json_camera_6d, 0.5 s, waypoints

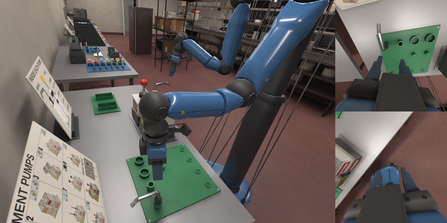R 31 -266 1146, -25 81 54, 21 -50 84, 54. L -32 177 520, 0 85 53, -11 -53 84, 49. Base. Camera 589, 9 -85 -52
{"right": {"position": [0.031, -0.266, 1.146], "rotation": [-0.946, -0.322, 0.049, 0.213, -0.497, 0.841], "gripper": 0.054}, "left": {"position": [-0.032, 0.177, 0.520], "rotation": [-0.994, 0.057, -0.096, -0.112, -0.530, 0.841], "gripper": 0.049}, "base": [0.000, 0.000, 0.000]}

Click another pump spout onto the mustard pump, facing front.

{"right": {"position": [0.030, -0.266, 1.146], "rotation": [-0.946, -0.320, 0.048, 0.211, -0.498, 0.841], "gripper": 0.054}, "left": {"position": [-0.028, 0.254, 0.535], "rotation": [-0.905, 0.240, -0.352, -0.426, -0.505, 0.751], "gripper": 0.049}, "base": [0.000, 0.000, 0.000]}
